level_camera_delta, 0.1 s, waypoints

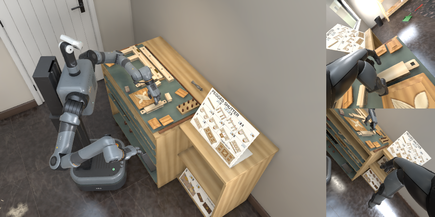R -188 1290 733, 1 100 -1, 67 0 74, 96, tips 17 -13 122, 29 106 123, 6 107 125, -18 107 121. L -69 1383 1246, 0 100 1, -63 -1 77, 28, tips 17 -16 108, 27 -76 109, 6 -44 75, -13 -40 67. Base. Camera 2294, 0 76 65, 100 0 0

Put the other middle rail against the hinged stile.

R500499501501501500500t500500500i500500500m500500500r500500500 L502502496500499499501t499500499i500500500m500500500r500500500 B500500500
